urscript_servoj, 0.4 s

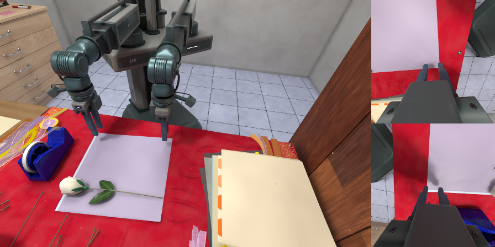R joints 39 40 40 0 -90 -90, 424 -472 695, 0 0 -100, 78 -62 0, 26. L joints -41 142 151 0 -90 -87, 573 -285 695, 0 1 -100, -79 61 1, 26. Torso joints 444. Camera 960 -498 1158, -58 45 -68, 58 82 5
servoj([0.6814, 0.040, 0.040, 0.0055, -1.5684, -1.5790]) # right
rq_move(171) # right
servoj([-0.7158, 0.142, 0.151, -0.0009, -1.5767, -1.5162]) # left
rq_move(172) # left
set_torso([0.444])

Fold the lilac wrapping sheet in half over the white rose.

servoj([0.6832, 0.039, 0.039, -0.0027, -1.5701, -1.5895]) # right
